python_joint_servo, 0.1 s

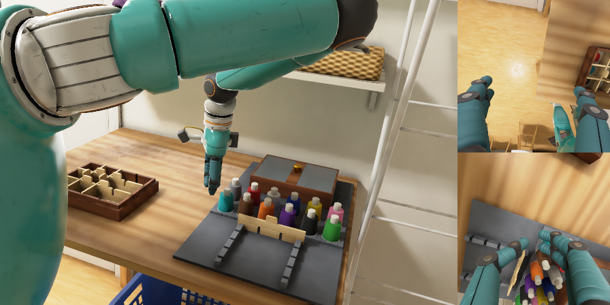R joints 105 82 -110 121 86 -55 42, 410 -280 105, 8 4 -100, 94 32 9, 14, tips 0 -16 145, 12 15 147, -12 15 147. L joints 118 86 -110 111 -75 71 -48, 441 327 209, 0 0 -100, 0 -100 0, 126, tips 0 75 145, 12 -74 147, -12 -74 147. Torso joints 459. Base. Camera -318 -494 498, 90 22 -38, 27 -96 8
right.servo_j([1.826, 1.423, -1.922, 2.119, 1.496, -0.954, 0.730])
right.gripper.move(0.014)
right.move_thumb(0.000, -0.016, 0.145)
right.move_index(0.012, 0.015, 0.147)
right.move_middle(-0.012, 0.015, 0.147)
left.servo_j([2.065, 1.502, -1.918, 1.929, -1.308, 1.238, -0.838])
left.gripper.move(0.126)
left.move_thumb(0.000, 0.075, 0.145)
left.move_index(0.012, -0.074, 0.147)
left.move_middle(-0.012, -0.074, 0.147)
torso.move(0.459)
base.move(0.000, 0.000, 0.000)

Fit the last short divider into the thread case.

right.servo_j([1.814, 1.505, -1.940, 2.096, 1.510, -0.960, 0.783])
left.servo_j([2.063, 1.499, -1.919, 1.928, -1.308, 1.237, -0.838])
